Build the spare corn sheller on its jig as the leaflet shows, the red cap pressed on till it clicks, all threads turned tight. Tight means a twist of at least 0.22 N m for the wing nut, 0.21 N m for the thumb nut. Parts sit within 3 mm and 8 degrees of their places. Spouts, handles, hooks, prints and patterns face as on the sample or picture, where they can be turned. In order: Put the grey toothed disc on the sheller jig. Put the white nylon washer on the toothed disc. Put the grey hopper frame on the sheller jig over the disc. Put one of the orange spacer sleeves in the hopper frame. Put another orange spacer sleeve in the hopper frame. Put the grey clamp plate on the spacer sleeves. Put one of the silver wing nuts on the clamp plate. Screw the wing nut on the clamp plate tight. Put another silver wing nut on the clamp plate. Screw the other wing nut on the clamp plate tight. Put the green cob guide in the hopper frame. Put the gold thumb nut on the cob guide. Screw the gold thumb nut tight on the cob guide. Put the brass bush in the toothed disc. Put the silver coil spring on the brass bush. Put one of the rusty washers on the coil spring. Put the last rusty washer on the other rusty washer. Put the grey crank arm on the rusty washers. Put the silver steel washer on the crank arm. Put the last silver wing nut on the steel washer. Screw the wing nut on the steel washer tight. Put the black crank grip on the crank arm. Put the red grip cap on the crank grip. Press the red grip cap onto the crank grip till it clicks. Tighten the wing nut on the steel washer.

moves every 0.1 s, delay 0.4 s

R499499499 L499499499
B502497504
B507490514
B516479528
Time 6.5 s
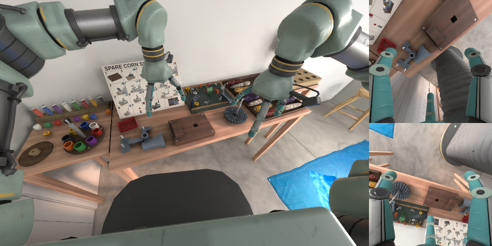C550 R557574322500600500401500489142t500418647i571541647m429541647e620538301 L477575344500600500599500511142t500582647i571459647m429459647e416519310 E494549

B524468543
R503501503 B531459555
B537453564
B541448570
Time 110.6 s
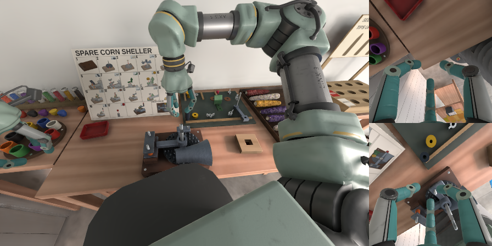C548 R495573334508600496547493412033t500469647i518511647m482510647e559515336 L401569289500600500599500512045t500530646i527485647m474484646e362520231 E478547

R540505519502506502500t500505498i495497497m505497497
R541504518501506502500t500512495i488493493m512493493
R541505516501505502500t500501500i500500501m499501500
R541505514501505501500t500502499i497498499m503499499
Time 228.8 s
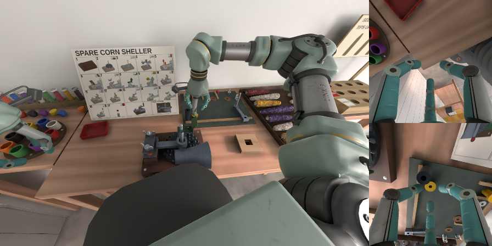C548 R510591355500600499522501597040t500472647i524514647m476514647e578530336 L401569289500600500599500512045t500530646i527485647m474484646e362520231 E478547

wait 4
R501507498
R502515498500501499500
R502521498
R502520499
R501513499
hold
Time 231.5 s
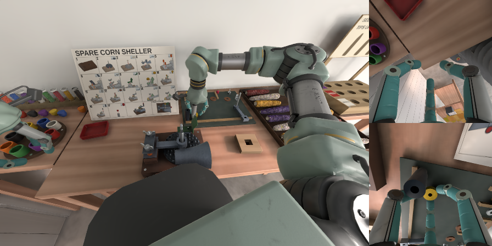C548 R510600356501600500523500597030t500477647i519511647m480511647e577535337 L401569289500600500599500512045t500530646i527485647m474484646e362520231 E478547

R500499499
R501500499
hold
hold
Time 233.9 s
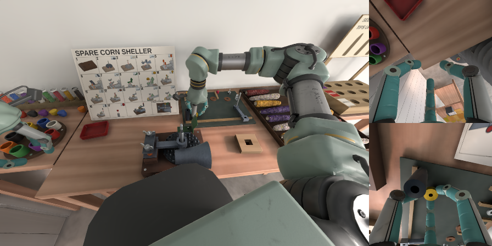C548 R510600356501600500523500597024t500481646i518511647m483510647e577535337 L401569289500600500599500512045t500530646i527485647m474484646e362520231 E478547

R493449485500489500500
R487458474500481500500
R483468465500474500500
R477480454500466500500
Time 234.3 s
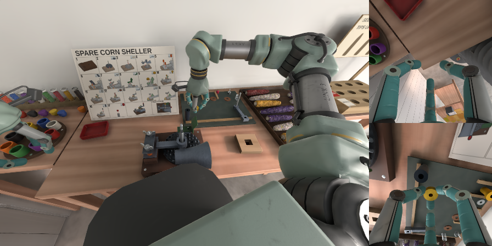C548 R510590356500600500523500597024t500481646i518511647m483510647e577529336 L401569289500600500599500512045t500530646i527485647m474484646e362520231 E478547

R473490447500461500500
R472497445500459500500
R474500449500462501500
R482505463500472501500
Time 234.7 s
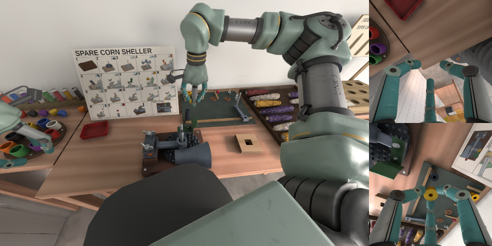C548 R505574348500600500500500600024t500481646i518511647m483510647e575520334 L401569289500600500599500512045t500530646i527485647m474484646e362520231 E478547

R489510477500483501500
R496509490500492500500
R499505496
Ri487491493
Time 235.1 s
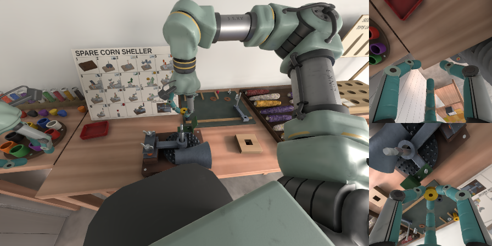C548 R496573330500600501456500590024t500481646i518511647m483510647e567516334 L401569289500600500599500512045t500530646i527485647m474484646e362520231 E478547

R501499499
hold
hold
hold
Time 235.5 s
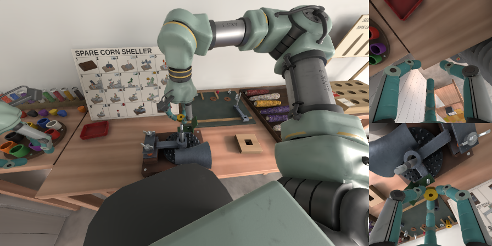C548 R494576327500600501446499584024t500481646i518511647m483510647e564517336 L401569289500600500599500512045t500530646i527485647m474484646e362520231 E478547

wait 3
R501503495498500500500
R501507491497500499500
R501510490
R501510492
R501510495499500500500
R501509497
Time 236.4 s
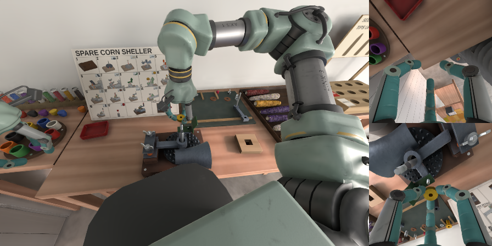C548 R494576326500600500446500584024t500481646i518510647m483510647e564517336 L401569289500600500599500512045t500530646i527485647m474484646e362520231 E478547

R501506499
hold
hold
hold
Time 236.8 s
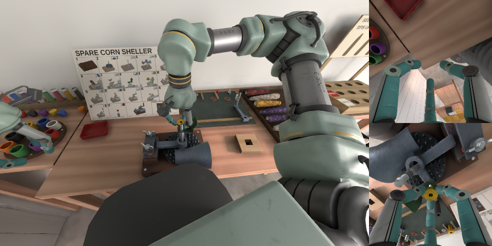C548 R495579324501600498446502584024t500481646i518510647m483510647e563520337 L401569289500600500599500512045t500530646i527485647m474484646e362520231 E478547

R500502499
R500506499500504500500
R500506500500522497500i487491493m512491493
R500503500499543495500
R499500501499559493500
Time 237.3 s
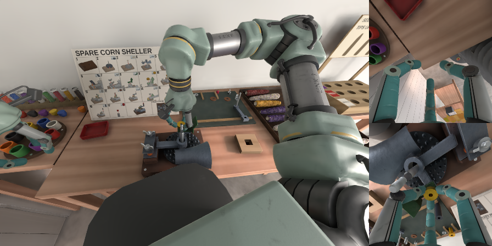C548 R495582324501600497446503584024t500481646i518510647m483510647e563521337 L401569289500600500599500512045t500530646i527485647m474484646e362520231 E478547

R499500501500566492500
R497500500501568491500
R497499499503568489500
R498499499504568491500
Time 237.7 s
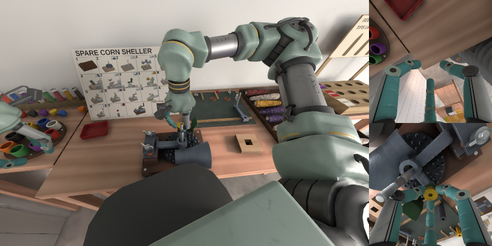C548 R494583324502600497457504590024t500480647i518509646m484510646e562522338 L401569289500600500599500512045t500530646i527485647m474484646e362520231 E478547

R499499499506567492500
R499499499507567494500
R499499499508567494500
R499499500508568494500i489491494m514490492
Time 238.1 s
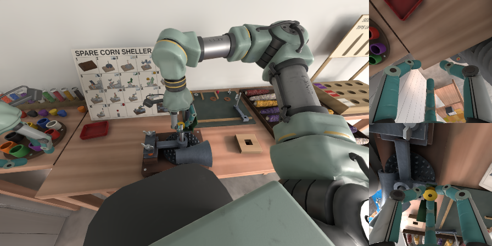C548 R494583324509599493539504592024t500480647i517510646m483510646e558524339 L401569289500600500599500512045t500530646i527485647m474484646e362520231 E478547

R500500500508567494500
R500499500507567495500e497515504
R500499500508567495500
R500500500507568495500
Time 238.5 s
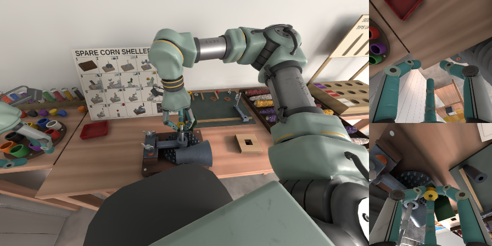C548 R494583324511599492588494547024t500481646i517510646m482510647e557526340 L401569289500600500599500512045t500530646i527485647m474484646e362520231 E478547

R500500500508568494500
R500499500507567494500t500509497i486490493m513489492
R501499500507567494500
R501500500507567494500
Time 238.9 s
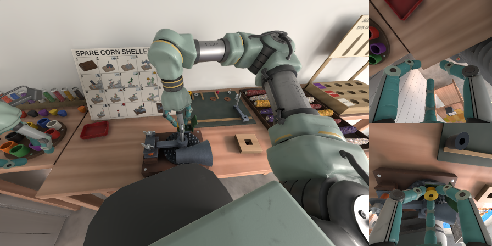C548 R494583324511599492595487471024t500482646i518511646m483510647e556530341 L401569289500600500599500512045t500530646i527485647m474484646e362520231 E478547

R501500500508567494500
R501500500507567494500i484491491m511489493
R502499500507567494500
R502499500507568494500e496519503
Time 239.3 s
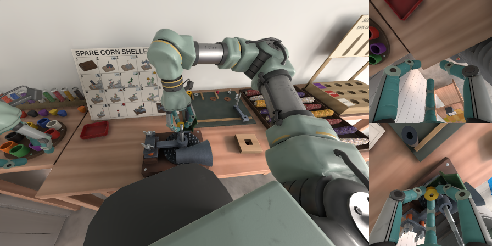C548 R493583324511599492537488408024t500482646i519510647m484510646e555534342 L401569289500600500599500512045t500530646i527485647m474484646e362520231 E478547

R502499500507568494500
R502500499507567494500
R502499499507567494500t500511495i484493492m510490495e497510501
R502499499508567494500
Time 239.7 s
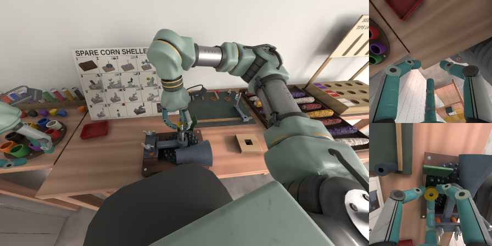C548 R493583325511599492461497408024t500481646i519510647m484510645e554538343 L401569289500600500599500512045t500530646i527485647m474484646e362520231 E478547

R502499499507564494500
R501499499505546496500t501508497i489495495m506493498
R501499499m506494497
Rm507494497
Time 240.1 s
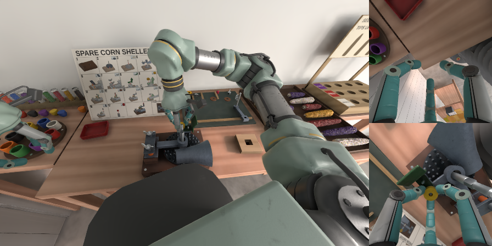C548 R494584325511599491408507462024t500480647i518510647m484509645e553544344 L401569289500600500599500512045t500530646i527485647m474484646e362520231 E478547

Rt501509496i490495496
R501499499500500500500
hold
hold
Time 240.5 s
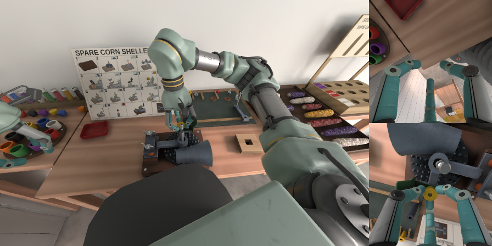C548 R494583324511599491403513520024t500480647i518510646m483509646e552547344 L401569289500600500599500512045t500530646i527485647m474484646e362520231 E478547

Rt500505498i495497498m504497499
Rt500501500i499500500m501500500
Rt500499500i501501500m499501500
Rt500497500i502501500m498501500
Rt500496500i503502500m497501500
hold
Ri501501500
Rt500500499m499501500
R501498500499488501500
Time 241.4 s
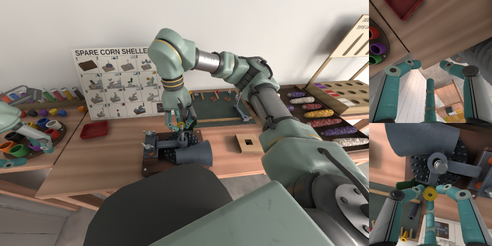C548 R494583324511599491403513521027t500478648i519511647m482510646e552547344 L401569289500600500599500512045t500530646i527485647m474484646e362520231 E478547

R500495500496467503500t500501499m500501500
R500492500494447504500m500501500
R500491500493436505500
R500492500493433506500
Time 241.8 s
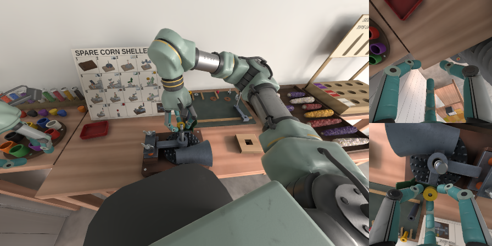C548 R494583324511599491403513521033t500475647i521512647m479511646e552547344 L401569289500600500599500512045t500530646i527485647m474484646e362520231 E478547

R500495500493433506500
R501497500492433506500
R501499500492432506500
R501499500492432506500
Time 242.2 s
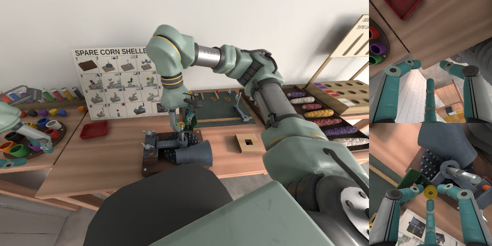C548 R493581325512599491407508464033t500475647i521512647m479512646e553541343 L401569289500600500599500512045t500530646i527485647m474484646e362520231 E478547

R501499499493432506500
R501499499493432506500
R501499499493432506500
R501498499492432506500e501491498
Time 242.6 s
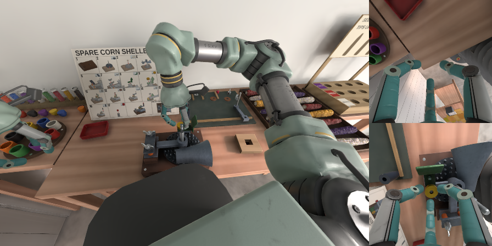C548 R493581325512599491460497408033t500475647i521512647m479512646e554535342 L401569289500600500599500512045t500530646i527485647m474484646e362520231 E478547

R501498499492432506500
R501499499493432506500
R501499500493432506500
R501499499493432506500
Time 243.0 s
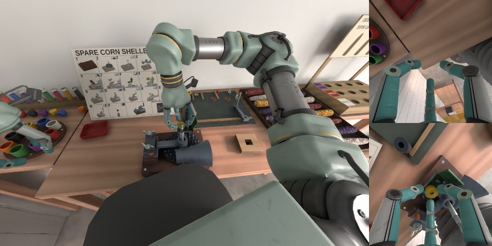C548 R493581325512599492527489404033t500475647i521512647m479512646e555530341 L401569289500600500599500512045t500530646i527485647m474484646e362520231 E478547

R501498499493432505500
R501499499493432506500
R501499499492432506500
R501499500492432506500
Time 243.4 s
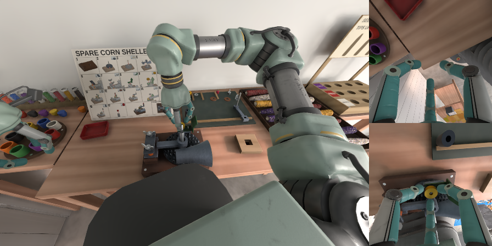C548 R493581325511599492587487453033t500475647i521512647m479512646e556527340 L401569289500600500599500512045t500530646i527485647m474484646e362520231 E478547

R501499500492432505500
R501499500493432506500
R500499499493432506500
R501499499492432506500
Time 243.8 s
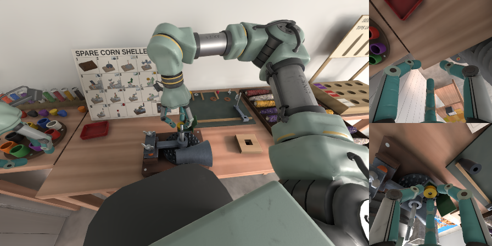C548 R493581325511599492592493539033t500475647i521512647m479512646e557524339 L401569289500600500599500512045t500530646i527485647m474484646e362520231 E478547

R501499499492431506500
R501500499492431505500
R501503499493432506500
R501505498493432506500
